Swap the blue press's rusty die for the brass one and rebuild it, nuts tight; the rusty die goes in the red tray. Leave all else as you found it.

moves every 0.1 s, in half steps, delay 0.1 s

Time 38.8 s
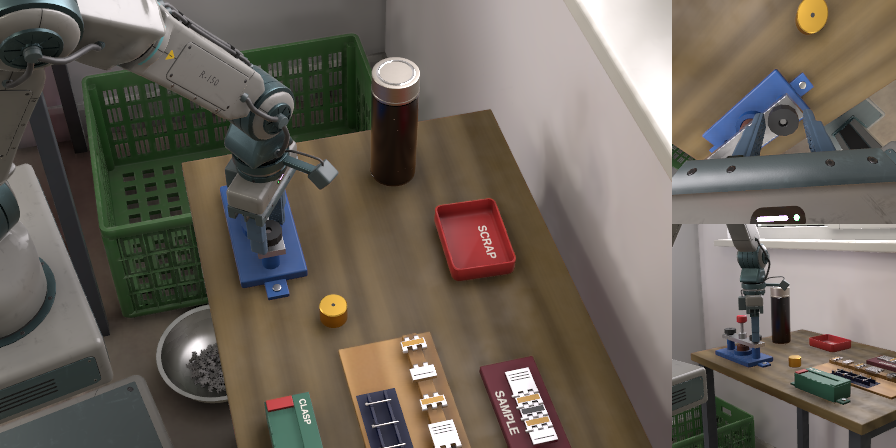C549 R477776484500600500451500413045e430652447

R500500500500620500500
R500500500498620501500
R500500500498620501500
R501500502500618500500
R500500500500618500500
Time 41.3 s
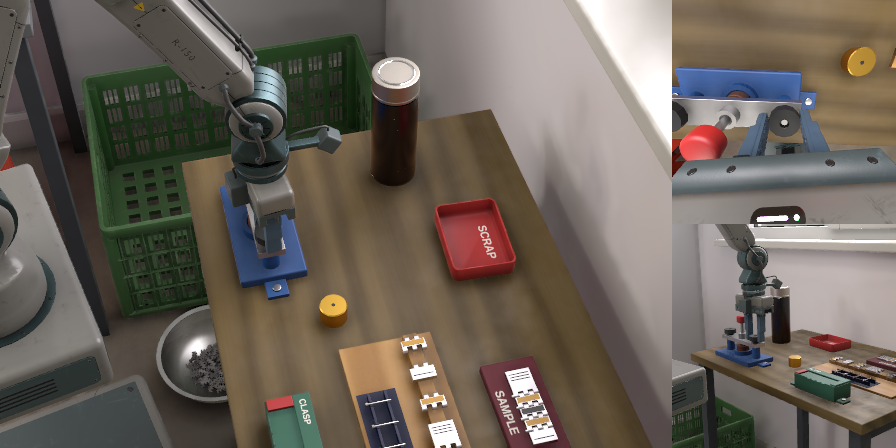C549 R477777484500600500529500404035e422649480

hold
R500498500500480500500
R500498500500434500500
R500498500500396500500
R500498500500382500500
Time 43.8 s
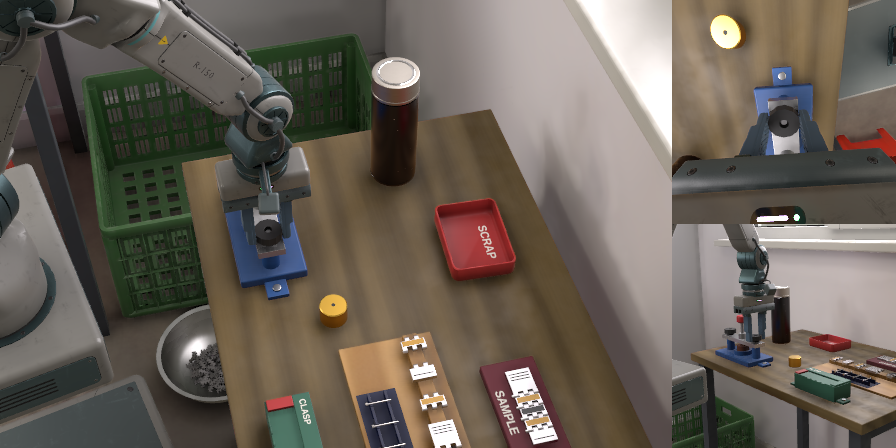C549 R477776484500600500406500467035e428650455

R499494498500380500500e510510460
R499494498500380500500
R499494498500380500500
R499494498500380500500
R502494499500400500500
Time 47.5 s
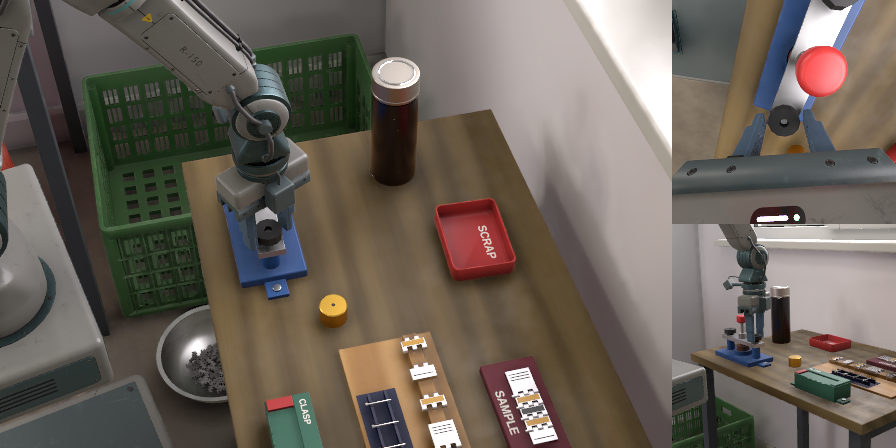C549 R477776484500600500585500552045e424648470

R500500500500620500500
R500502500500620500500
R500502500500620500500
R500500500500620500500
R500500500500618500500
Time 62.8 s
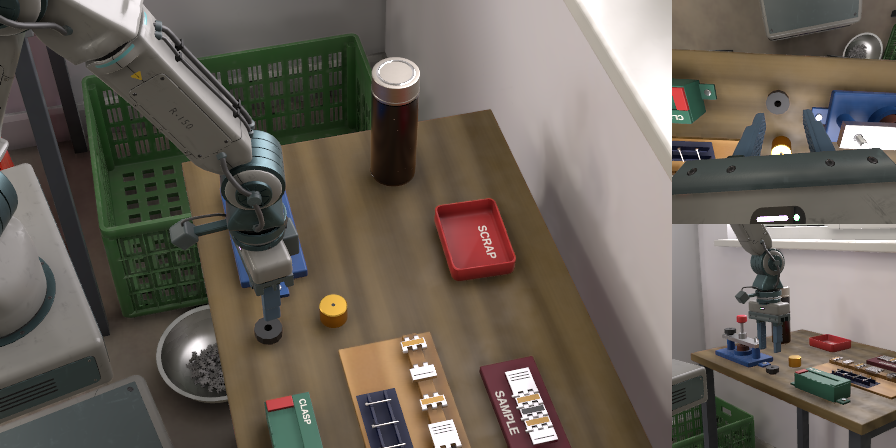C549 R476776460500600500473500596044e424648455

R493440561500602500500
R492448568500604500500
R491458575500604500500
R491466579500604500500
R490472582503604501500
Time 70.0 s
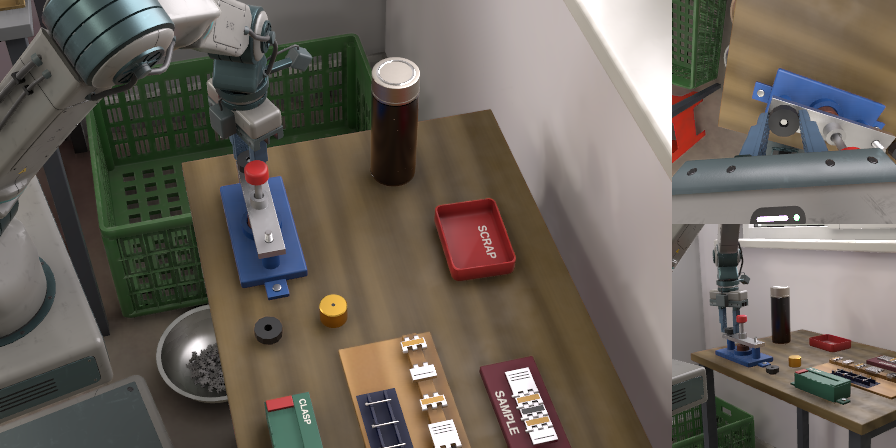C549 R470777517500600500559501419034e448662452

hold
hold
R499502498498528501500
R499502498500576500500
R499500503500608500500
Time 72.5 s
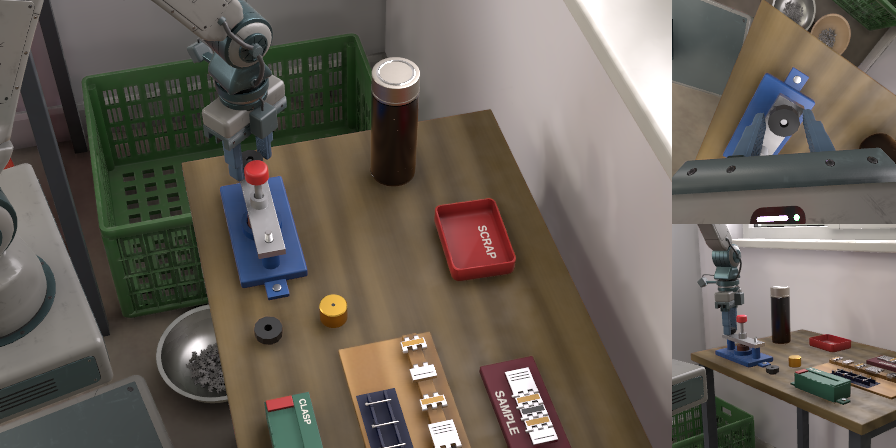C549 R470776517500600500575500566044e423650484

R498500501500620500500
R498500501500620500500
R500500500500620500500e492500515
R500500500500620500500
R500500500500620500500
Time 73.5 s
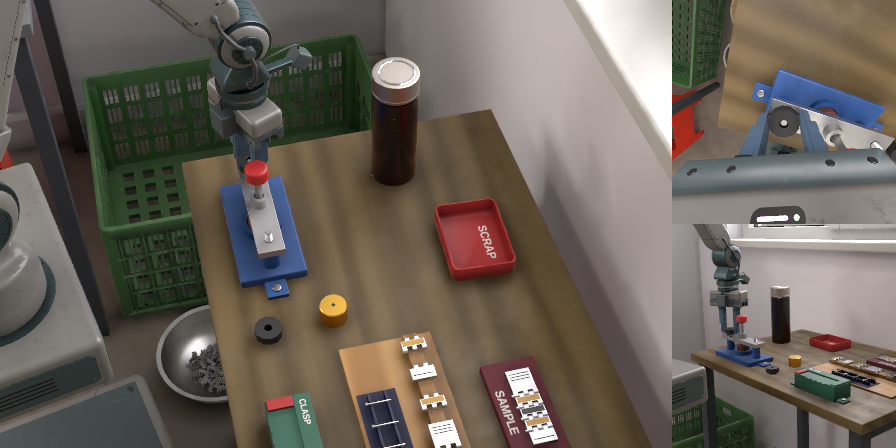C549 R470776517500600500559500420035e418651493

R500500500500424500500
R500500500500392500500
R500500500500382500500
R500498500500380500500
R500498500500380500500
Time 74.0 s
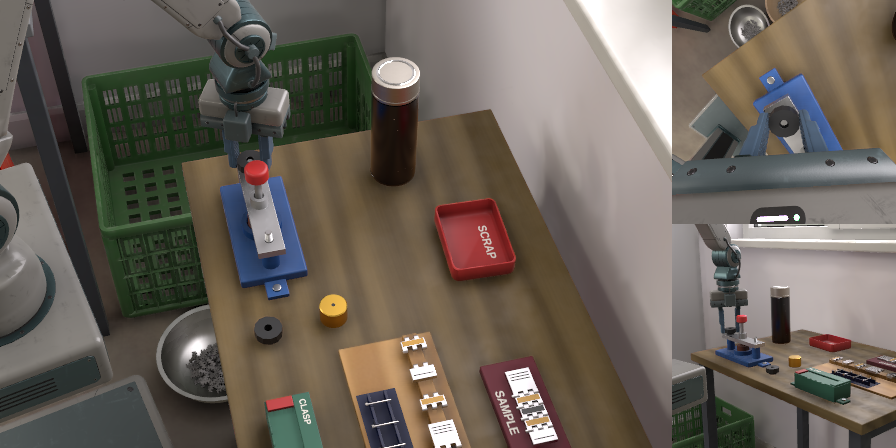C549 R470776517500600500599500487035e420650489

R500498500500380500500
R500498500500380500500
R500498500500380500500
R500498500500380500500
R500498500500380500500
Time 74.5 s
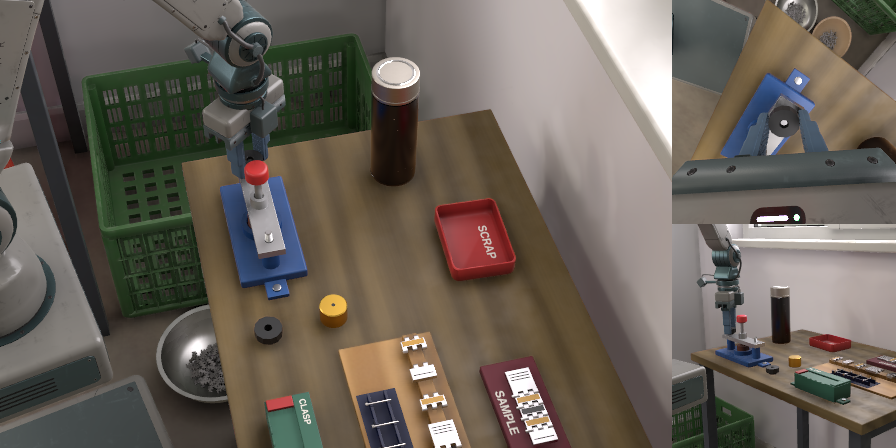C549 R470776517500600500555500584035e423650484

R502498499500380500500
R502498499500378500500e518502472
R502496499500380500500
R500496500500380500500
R500496500500380500500
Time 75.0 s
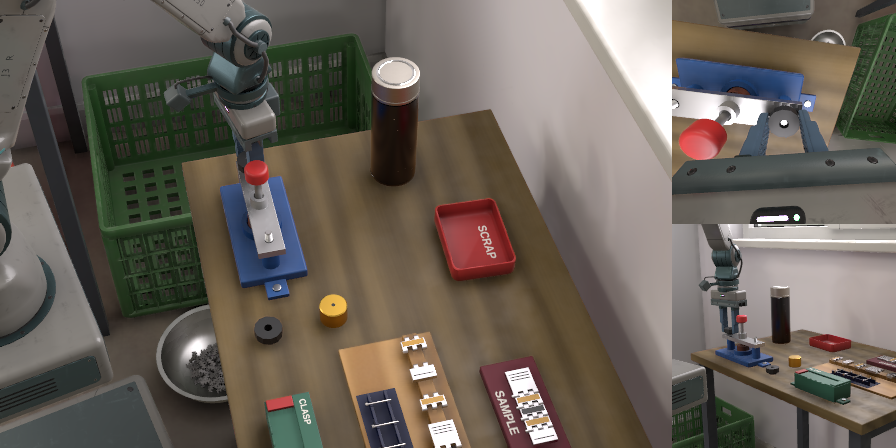C549 R470776517500600500449500586035e427651478

R500496500500380500500
R500496500500380500500
R500496500500380500500
R500496500500380500500
R500496500500380500500e524510467
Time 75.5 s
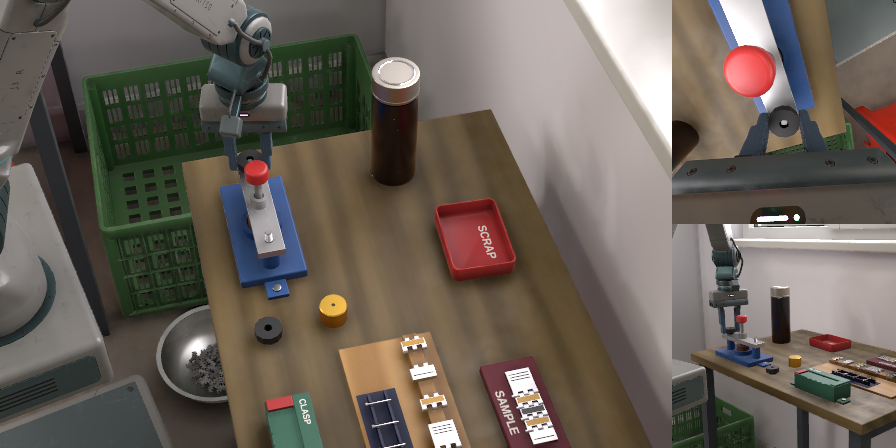C549 R470776517500600500400500491035e432652472

R500496500500380500500
R500496500500380500500
R500494500500380500500
R500494500500380500500
R500494500500380500500
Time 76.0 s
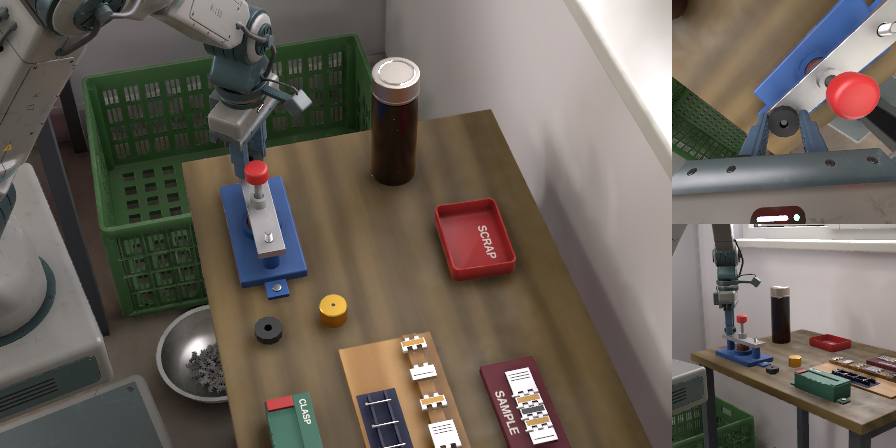C549 R470776517500600500465500406035e439655463

R500494500500380500500
R500494500500380500500
R500494500500408500500
R500494500500454500500
hold
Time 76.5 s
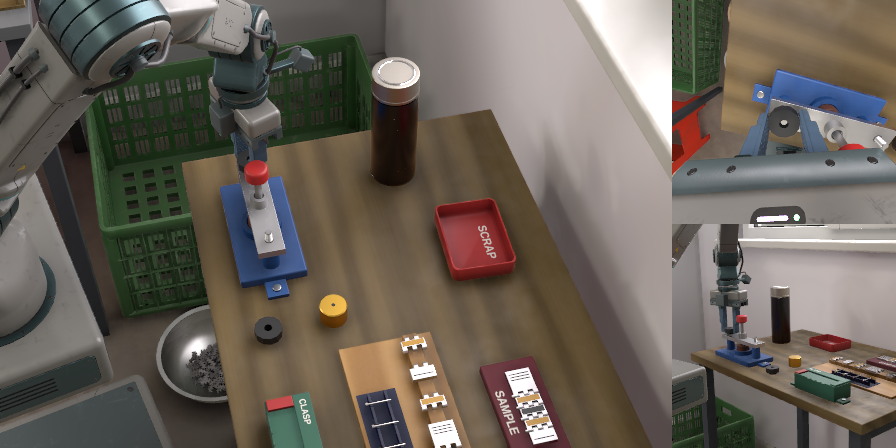C549 R470776517500600500557500418035e447661453

hold
R500500500500500500500
hold
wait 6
R500500500500500500510
hold
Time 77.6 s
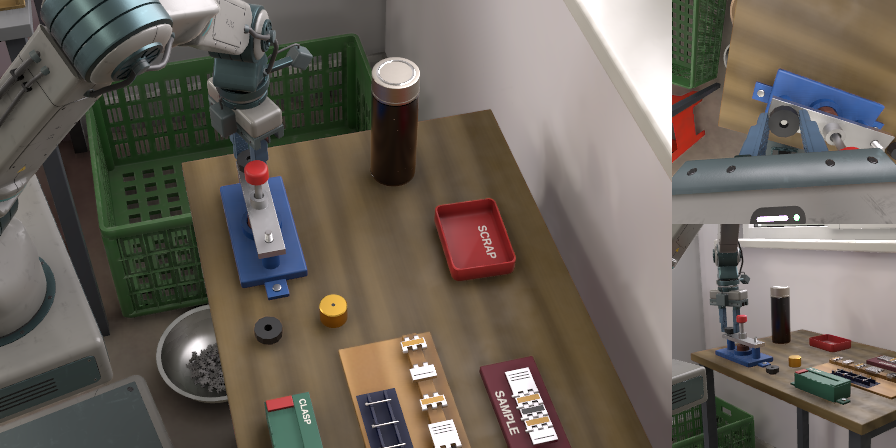C549 R470776517500600500559500419035e447661453

hold
R500498500500532500500
R499496498500580500500
R499496498500610500500
R499498498500620500500
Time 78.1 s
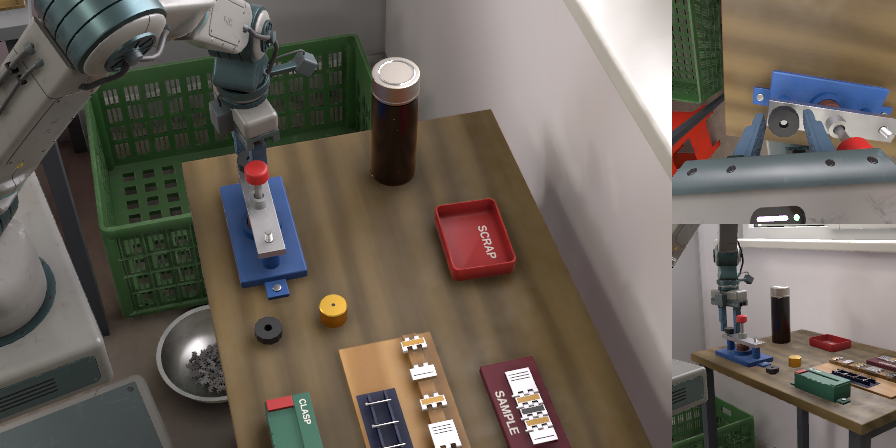C549 R470776517500600500535500406045e445659456

R500498500500620500500
R501500502498620501500
R500500500500620500500
R500500500500620500500
R500500500500620500500
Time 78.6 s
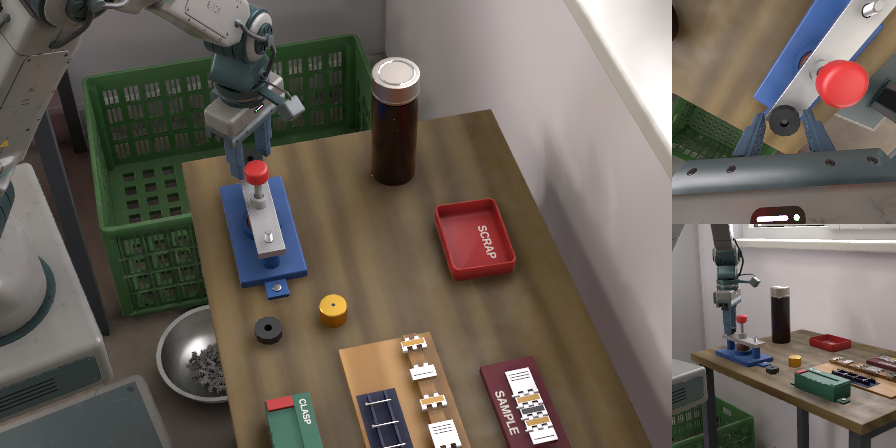C549 R470776517500600500431500428045e436653466

R500500500500620500500
R500500500500620500500
R498500501500620500500
R500500500498618501500
R499500498500618500500
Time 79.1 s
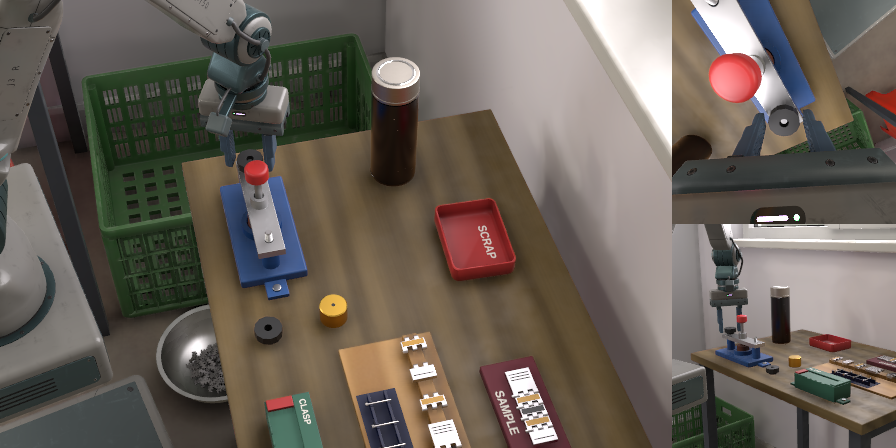C549 R470776517500600500405500531045e430651474

R500500500500620500500
R500500500500620500500
R500500500500620500500
R500500500500620500500
R500500500500620500500
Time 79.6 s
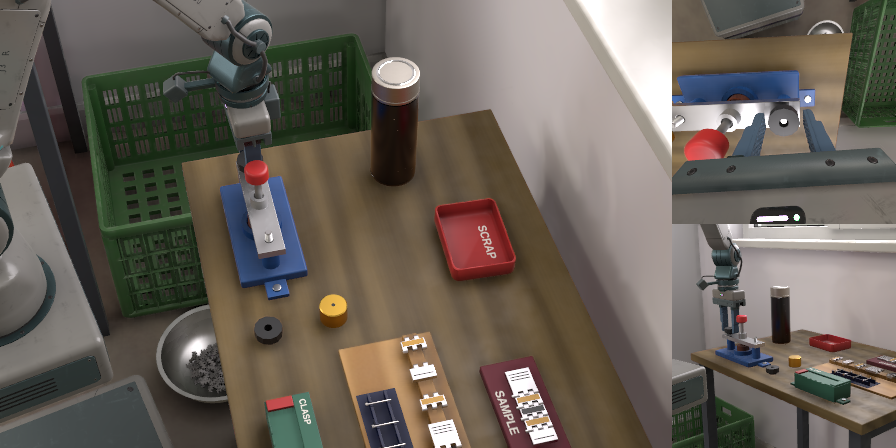C549 R470776517500600500486500599045e425650480

R500500500500620500500e491500513
R500500500500620500500
R500500500500620500500
R498502501500620500500
R500502500500620500500
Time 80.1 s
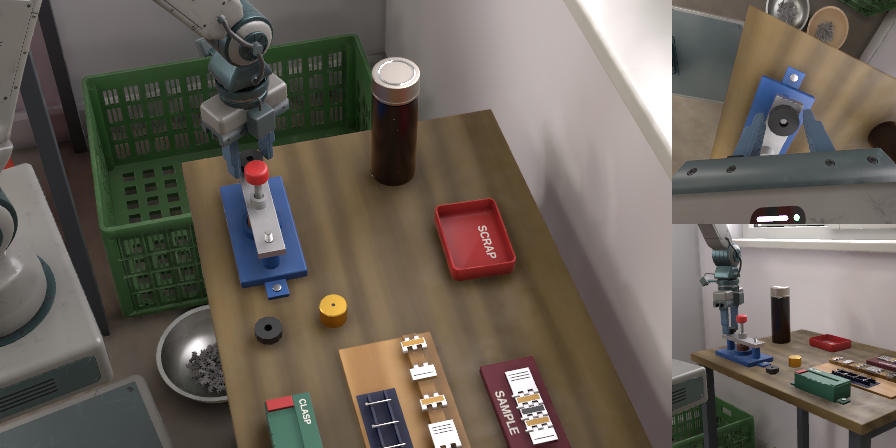C549 R470776517500600500583500556045e422650485

R500500500500620500500
R500500500500620500500
R500500500500620500500
R500500500500620500460
R500500500500588500460
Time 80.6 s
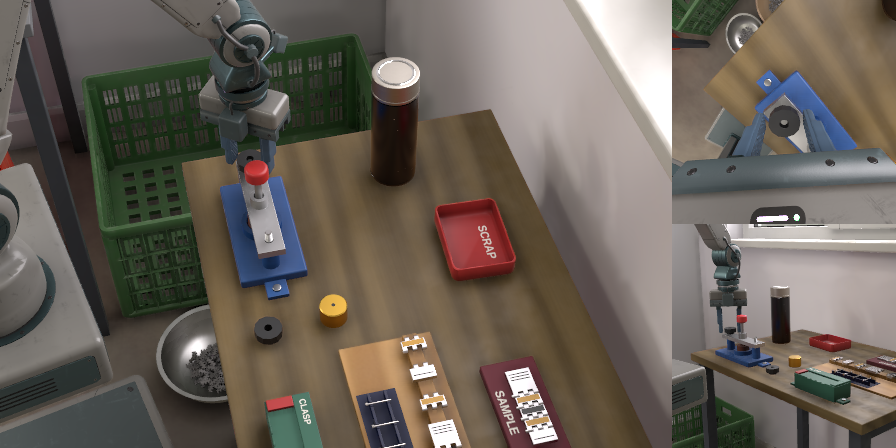C549 R470776517500600500586500450045e419651491

R499500498500540500464
hold
hold
R497500499500468500500
R497500499500420500500
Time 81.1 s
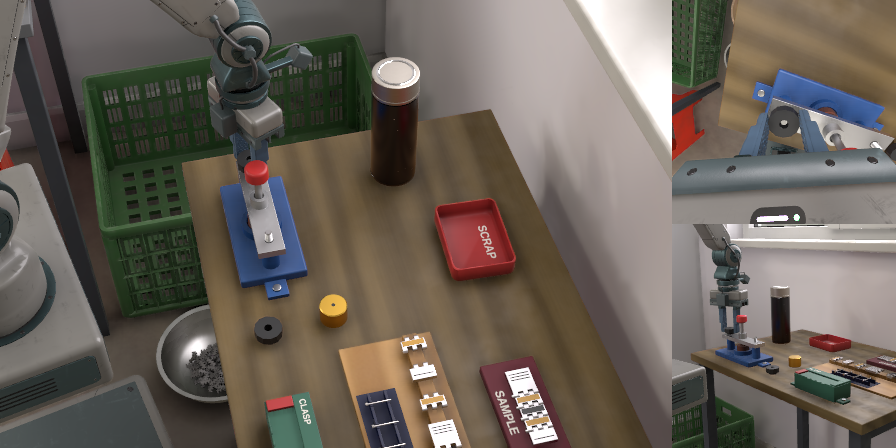C549 R470776517500600500560500420035e417651493

R499500498500388500500
R499500498500380500500
R499500498500378500500
R499500498500378500500
R500498500500378500500
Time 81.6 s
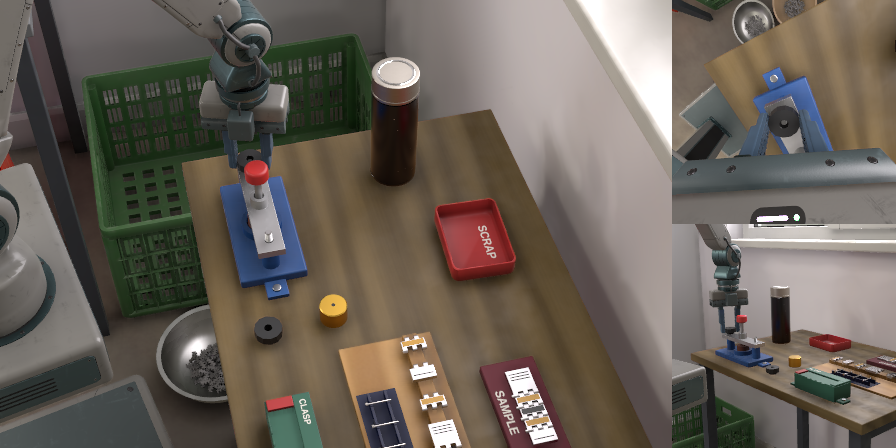C549 R470776517500600500600500500035e420650489

R500498500502378499500
R500498500502378499500e518498472
R502498499500378500500
R502498499502380499500
R502498499502380499500
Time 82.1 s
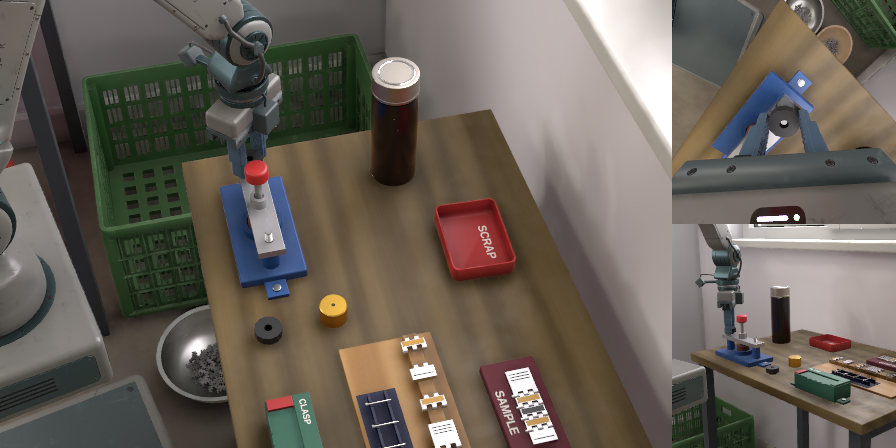C549 R470776517500600499543501590035e424650483

R502498499502380499500
R502498499502380499500
R502498499500380500500
R501498502500380500500
R501498502500380500500
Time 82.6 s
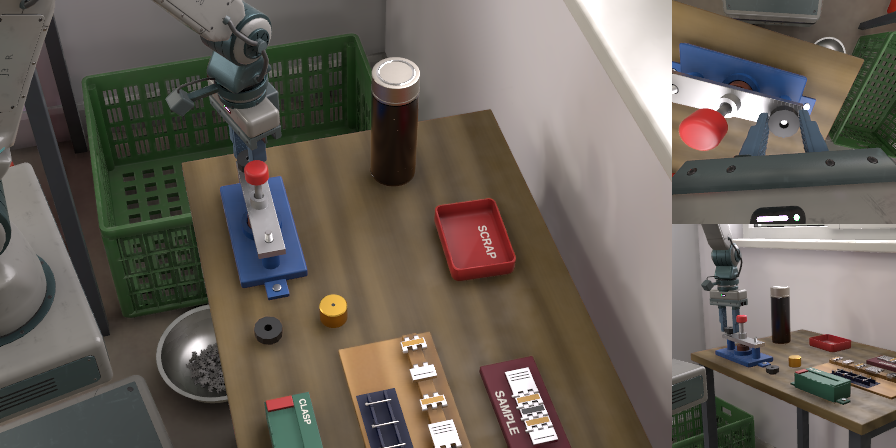C549 R470776517500600499437501578035e428651477

R501498502501380502500
R501498502501380502500e522508467
R501496502501380502500
R500496500501380502500
R500496500500380500500
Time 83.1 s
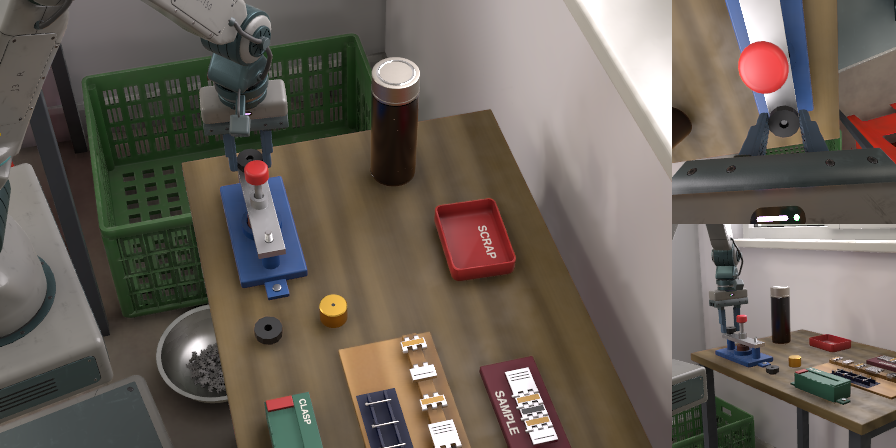C549 R470776517500600500402500478035e433652470

R500496500500380500500
R500496500500380500500
R500496500498380501500
R500496500498380501500e533520458
R500496500498380501500
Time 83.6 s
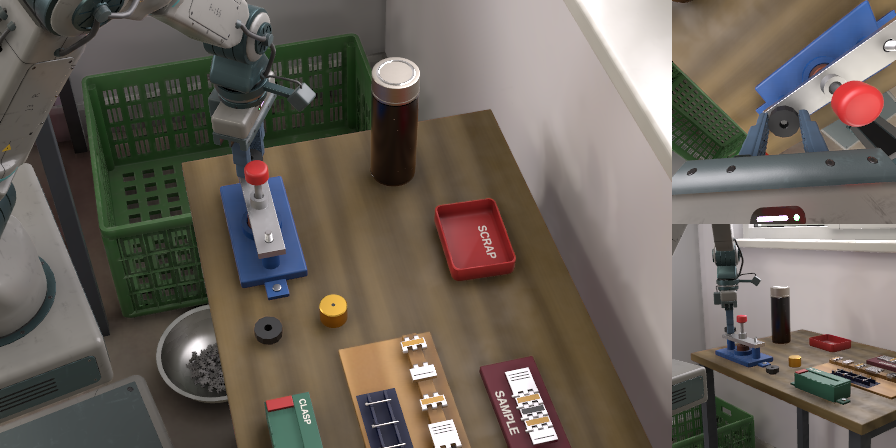C549 R470776517500600500477500403035e439655462

R500496500498380501500
R499496498500410500500
R499496498500458500500
hold
hold
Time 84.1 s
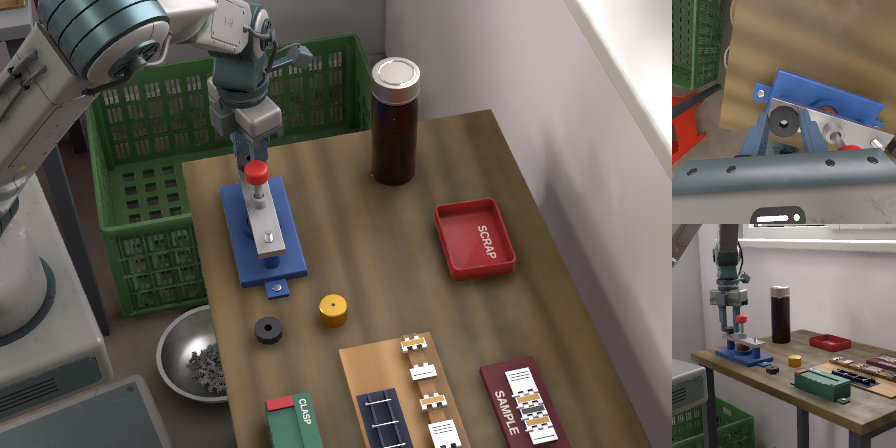C549 R470776517500600500559500419035e447661453

R500500500500500500500
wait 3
R499500498500500500510
R499500498500500500509
R500500500500506500500
R500498500500546500500
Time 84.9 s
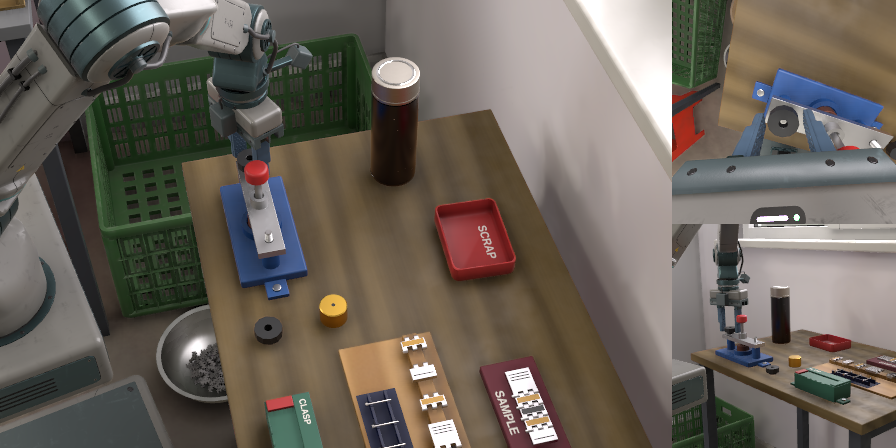C549 R470776517500600500559500419044e447661453

R500496500500592500500
R500496500498616501500
R500498500500620500500
R500500500500620500500
R497500499500620500500
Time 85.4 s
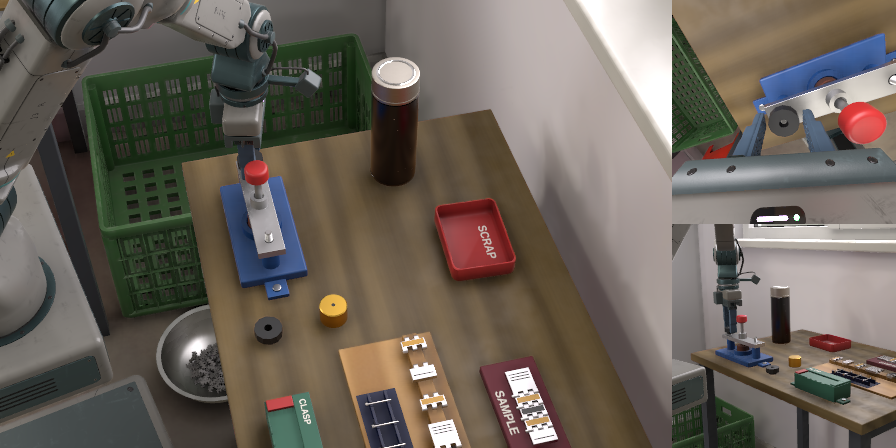C549 R470775517500600500484500401044e440656461

R500500500500620500500
R500500500500620500500
R500500500500620500500
R500500500498620501500
R500500500500620500500
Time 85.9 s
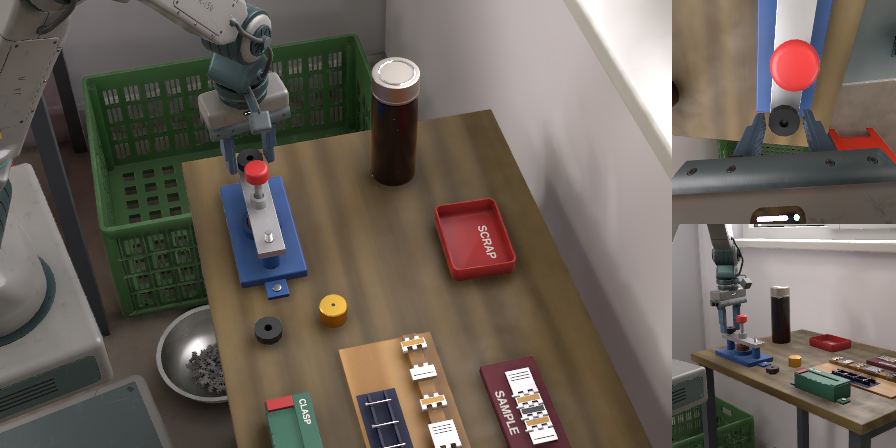C549 R470775517500600500404500471044e433652470

R500500500500620500500
R500500500500620500500
R500500500500618500500
R500500500500618500500
R500500500500620500500
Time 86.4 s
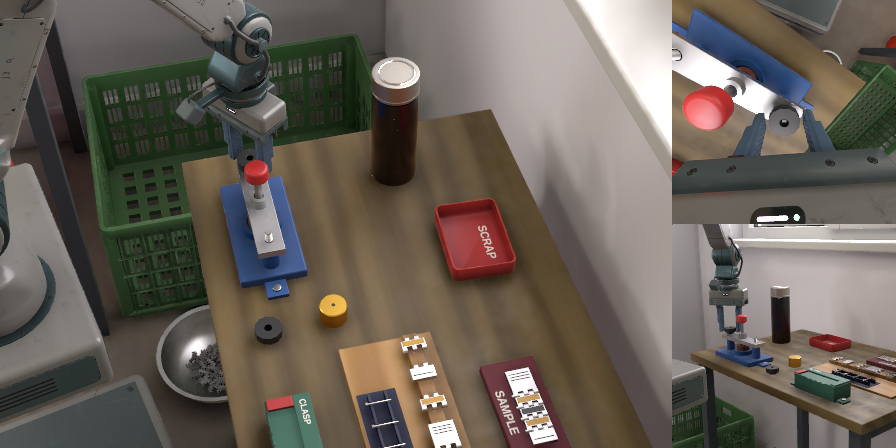C549 R470776517500600500432500573044e427650477

R500500500500620500500
R500500500500620500500
R500500500500620500500e491500513
R500500500500620500500
R499500498500620500500
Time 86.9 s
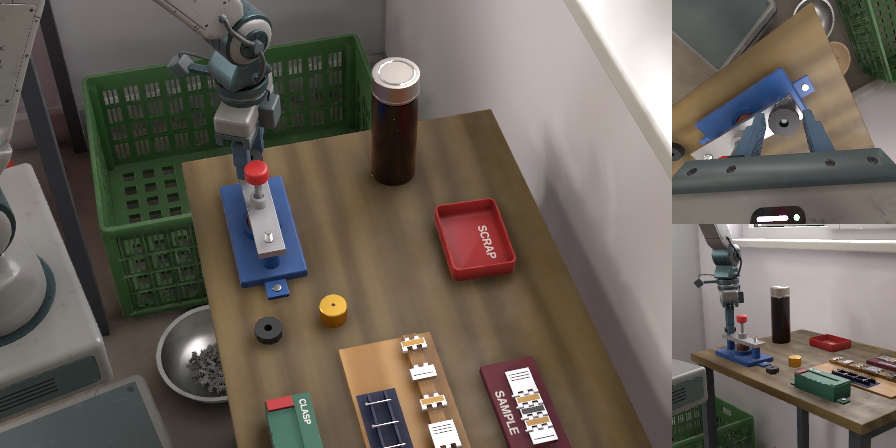C549 R470776517500600500536500593044e424650482

R498500501500620500500
R500502500500620500500
R500502500500620500500
R500500500500620500500
R500500500500620500500
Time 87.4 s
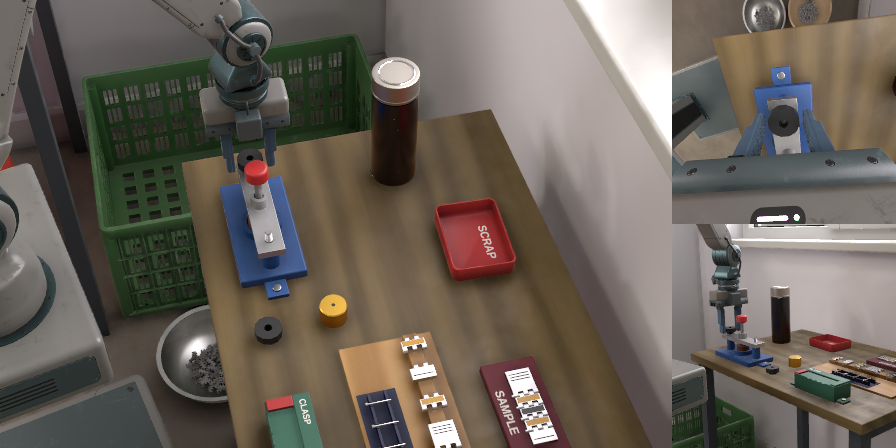C549 R470776517500600500600500508044e420650488

R500500500500620500500
R500500500500614500460
R500500500500574500460
R500500500500528500464
hold
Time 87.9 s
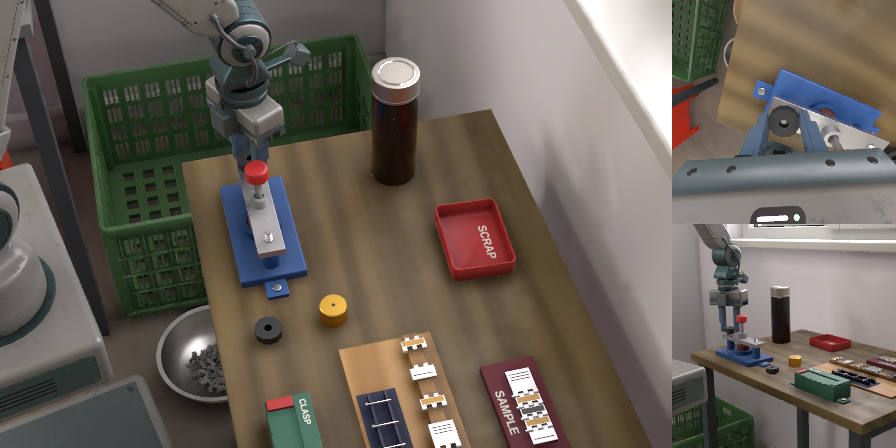C549 R470776517500600500562500421035e417651493

R500500500500496500500
R500500500500458500500
R500500500500414500500
R500500500500394500500
R500498500500390500500
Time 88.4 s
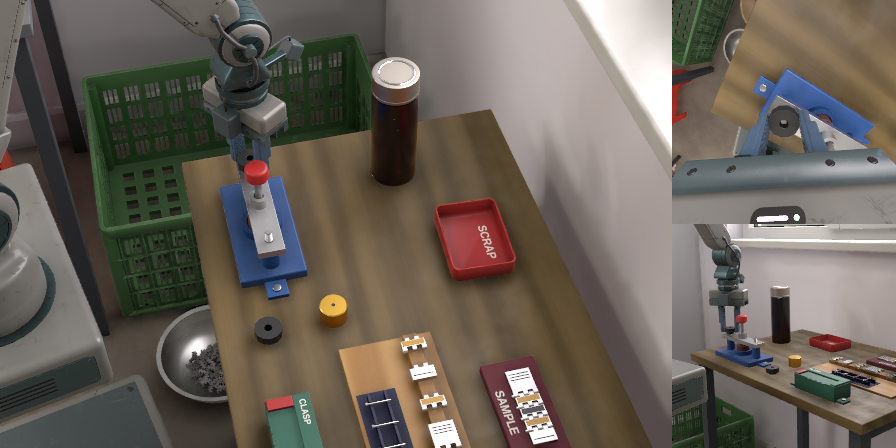C549 R470776517500600500582500442034e418651491

R500498500500388500500
R500498500500388500500
R500498500502388499500
R500498500502388499500
R500498500500390500500e515498475
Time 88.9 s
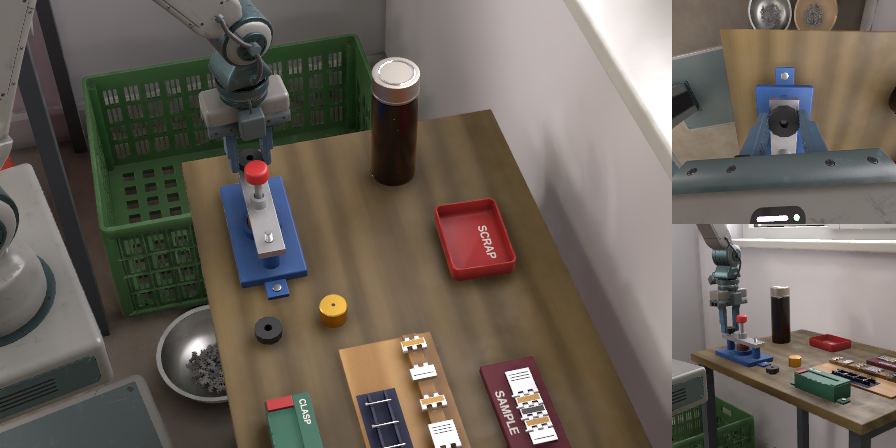C549 R470776517500600500591500541034e421650486

R500498500500390500500
R500498500502388499500
R500498500502388499500
R500498500502388499500
R500496500502390499500
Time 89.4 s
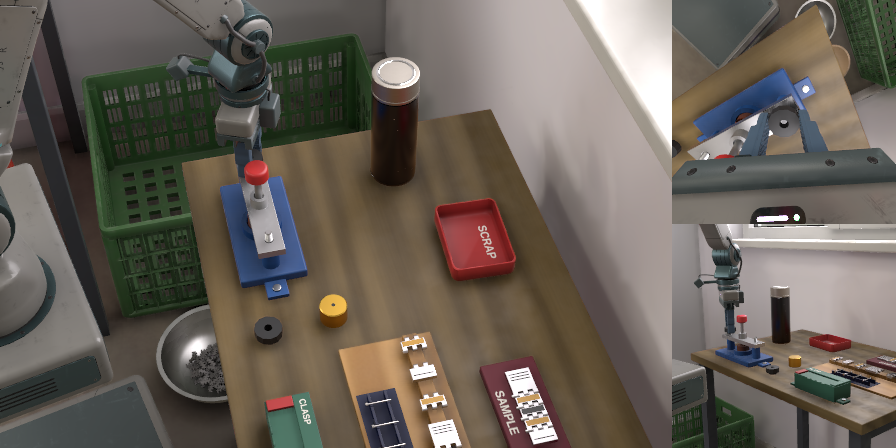C549 R470776517500600499511501599034e425650481

R500496500502390499500
R500496500500388500500
R500496500500388500500
R500496500501390502500
R500496500500390500500
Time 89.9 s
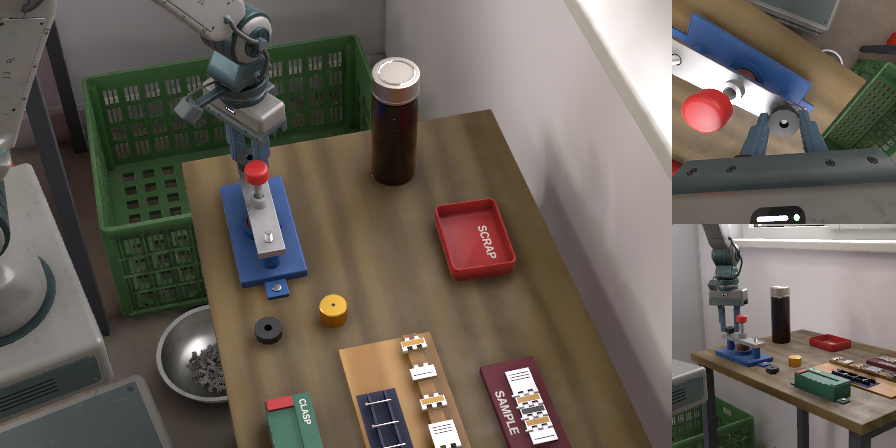C549 R470776517500600500420500560034e428651476

R500496500500388500500e519504469
R500496500501388502500
R500496500501394502500
R500496500500430500500
hold
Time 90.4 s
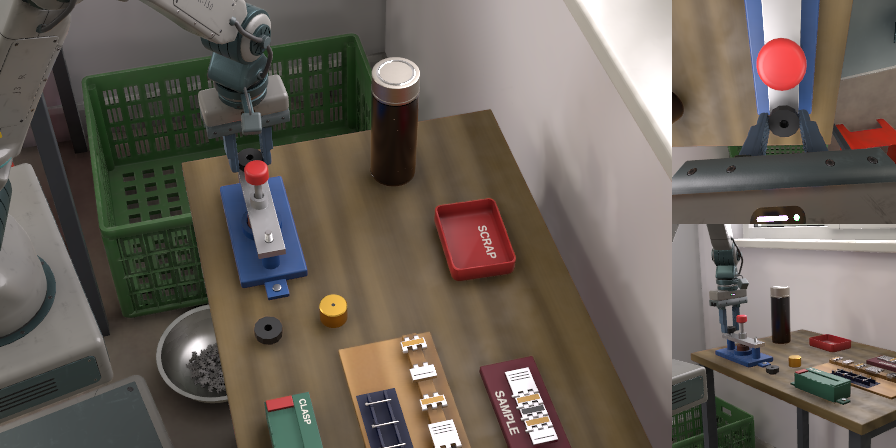C549 R470776517500600500407500464034e433652469

R500496500501496502500
hold
hold
R500496500500462500500
R500496500500424500500
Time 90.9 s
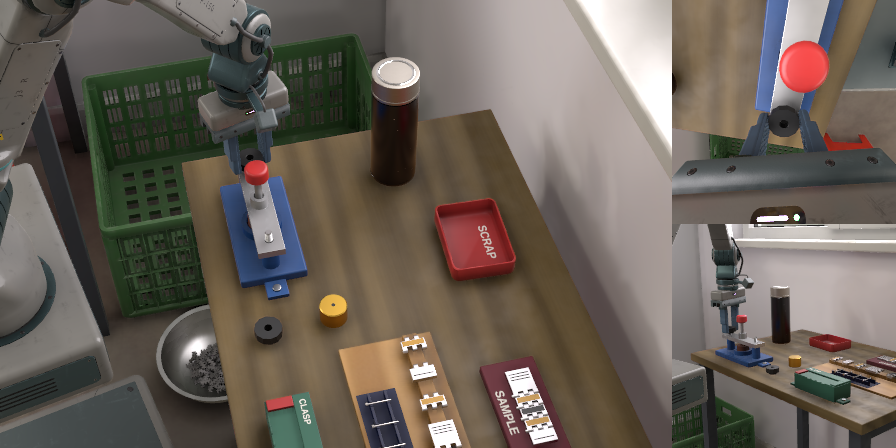C549 R470776517500600500413500450034e434653468

R500496500500410500500
R500496500500410500500
R500496500498410501500
R500496500498408501500
R500496500500408500500
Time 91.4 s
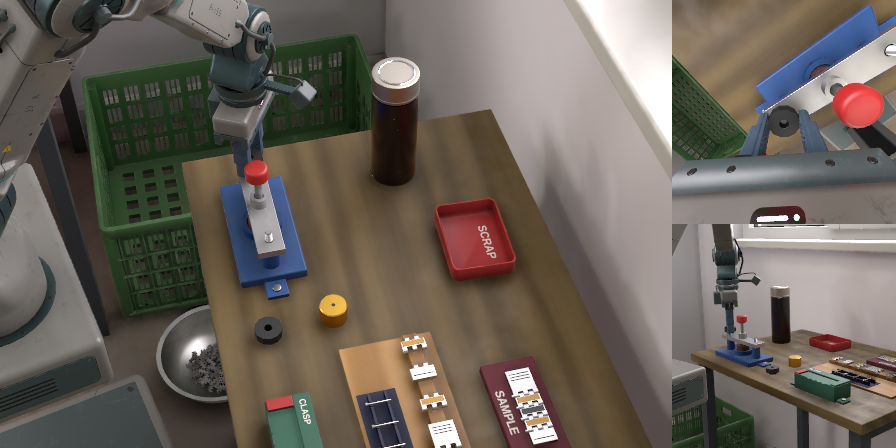C549 R470776517500600500479500402034e439655462

R502496499500410500500
R502496499498410501500
R499496498498416501500
R499500498500446500500
hold
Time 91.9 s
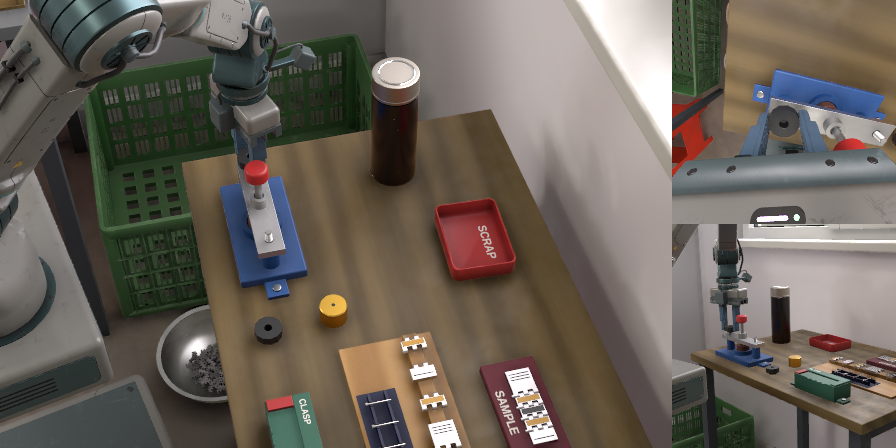C549 R470775517500600500555500417034e445659455

hold
hold
R500488500
R501474502500504500500
R508466507500518500500
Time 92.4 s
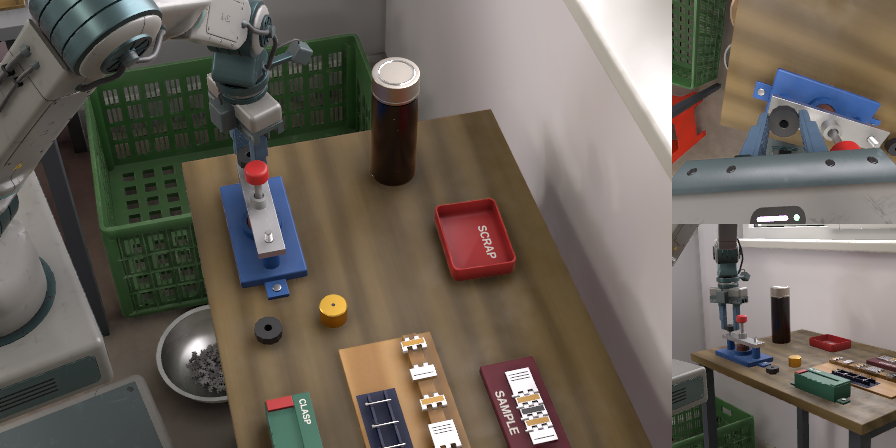C549 R470773517500600500558500418034e445660453

R517468518500540500500
R530482535500568500500
R538500544500590500500
R540518547500600500500
R537530542500604500500
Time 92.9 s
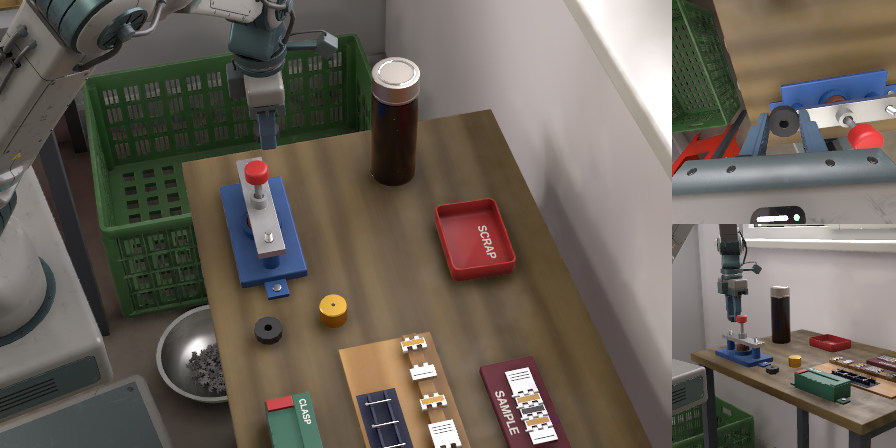C549 R477769525500600500505500400034e443658460

R532542536500604500500e526522556
R527550529499604498500e525524552
R519558522499604498500e518522553
R511560515500598500500e512520554
R506556508502576499500e512520543
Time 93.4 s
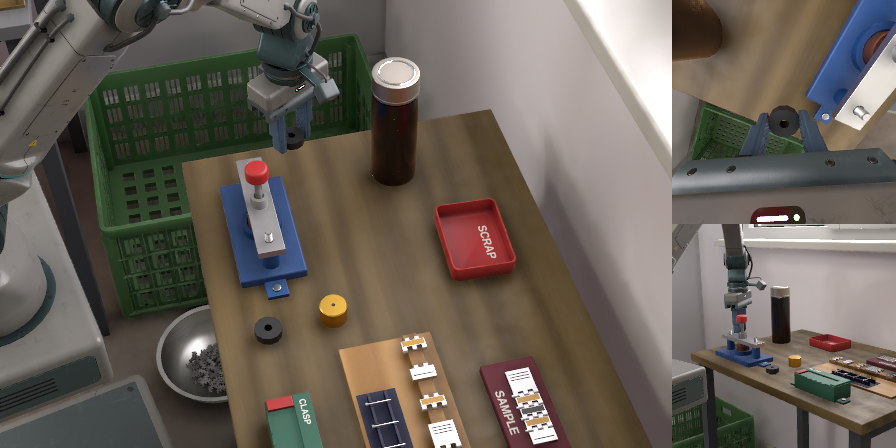C549 R484782533500600499421499439034e450664475

R504550503502550499500
R500538500500526500500
R500524500
R500512500
hold
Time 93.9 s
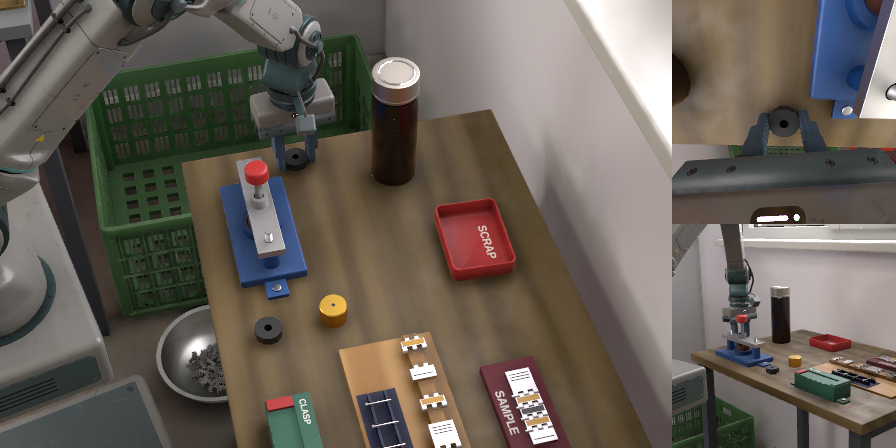C549 R485793533500600500405500468034e453669483

hold
R500500500
hold
hold
hold
R500500500500500500510
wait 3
